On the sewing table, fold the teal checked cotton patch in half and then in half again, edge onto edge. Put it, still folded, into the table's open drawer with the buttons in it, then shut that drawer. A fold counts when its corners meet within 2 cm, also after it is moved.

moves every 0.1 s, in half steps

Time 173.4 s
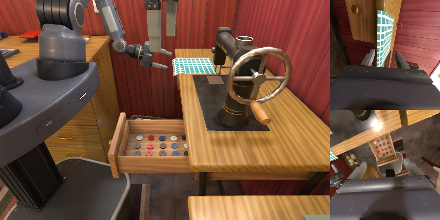C535 R498533356500600500473500404110e429455325 L503589473596529501529404500060e420509501

L518528498500500465500e488606519
L541514499502500481500e512560506
L547506499502500489500e525532500
L537502500501500494500e522516499
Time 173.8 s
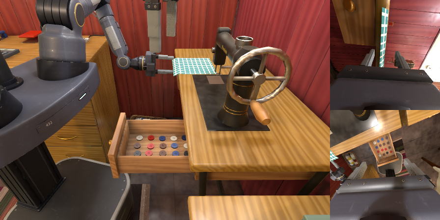C535 R498533356500600500473500404110e429455325 L509593473600505501505400500060e421526503

L518502498e510506500
L504502499
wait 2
L498500499500500500460
L498500499500500500460
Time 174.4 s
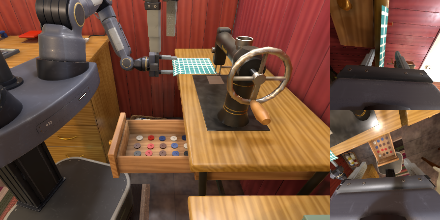C535 R498533356500600500473500404110e429455325 L512594473600504501504400500060e422527503

L498500499500500498460
hold
L498502500500500500500
L498502500500500500460
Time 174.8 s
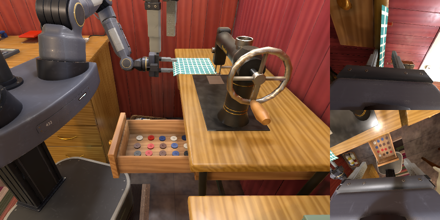C535 R498533356500600500473500404110e429455325 L512594473600503501503400500033e422528503

L498500499500500500467
hold
hold
hold
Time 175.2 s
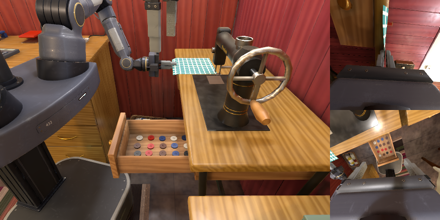C535 R498533356500600500473500404110e429455325 L512594473600503501503400500002e422528503

hold
hold
L500500500499500506500
L504498499500500525500
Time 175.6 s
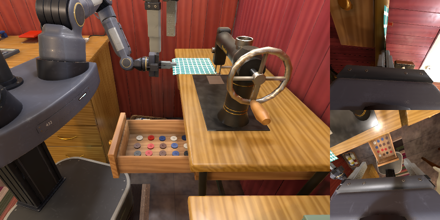C535 R498533356500600500473500404110e429455325 L512594473600505501505400500002e422527503

L506496499500500545500
L506496499501500559500
L502496500501500566500
L501492498499500566500
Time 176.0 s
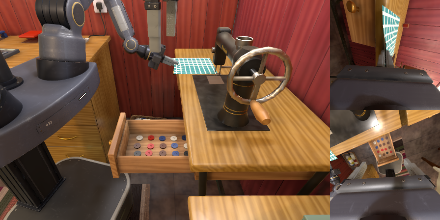C535 R498533356500600500473500404110e429455325 L513593473590544501544410500002e431499496

L500492498499500568500
L500494500499500568500
L500494500498500564500
L503494497500500562500
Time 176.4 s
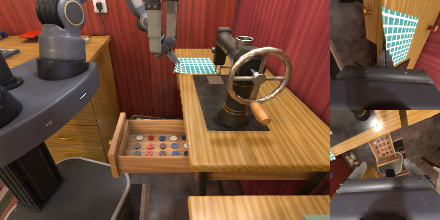C535 R498533356500600500473500404110e429455325 L514591473558581500581442500002e443475478

L503494497499500558500
L506492499499500560500e561484436
L502494501500500564500e560508457
L504494501503500557500
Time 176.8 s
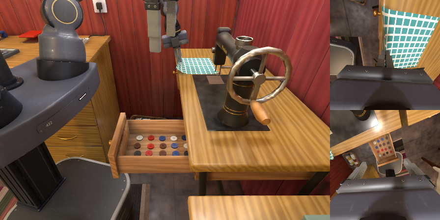C535 R498533356500600500473500404110e429455325 L516589473517598499598483501002e457471464

L508492498502500543500
L512492497500500535500
L514494499499500533500
L516494500500500527500
